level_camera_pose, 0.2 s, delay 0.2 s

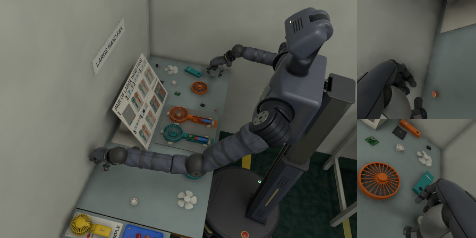R 283 1102 1299, 0 100 0, -92 0 38, 32, tips 15 15 125, 15 79 125, 6 44 74, -10 40 66, -22 39 60. L -290 1121 653, -30 94 -16, 58 5 -81, 11, tips 18 -28 106, 18 -65 108, 6 -43 74, -10 -40 66, -21 -39 60. Base. Camera 1169, 4 76 64, 100 -6 0
R571776575500600500408500538032t500500500i500500500m500500500r500500500l500500500 L428780413470594484558505419011t500500500i500500500m500500500r500500500l500500500 B500500500

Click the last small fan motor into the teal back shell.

R572776589500600500409500540032 Lt500501500m500500499
